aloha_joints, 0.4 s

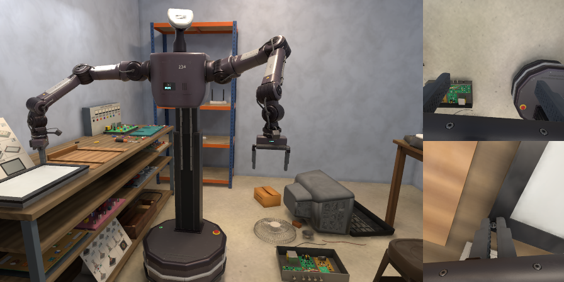R joints 1 89 -37 68 -56 12 134, 291 -664 811, -1 0 -100, 88 47 -1, 7. L joints -49 122 13 95 -48 16 119, 439 455 897, 0 0 -100, 0 -100 0, 110. Torso joints 763. Base. Camera 1439 374 1223, -96 -14 -23, -15 99 1
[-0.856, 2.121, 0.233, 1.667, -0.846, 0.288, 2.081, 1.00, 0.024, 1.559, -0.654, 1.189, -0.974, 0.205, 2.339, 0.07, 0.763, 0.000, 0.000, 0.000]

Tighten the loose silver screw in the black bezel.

[-0.855, 2.121, 0.233, 1.668, -0.846, 0.287, 2.081, 1.00, 0.022, 1.561, -0.655, 1.187, -0.967, 0.215, 2.339, 0.19, 0.763, 0.000, 0.000, 0.000]
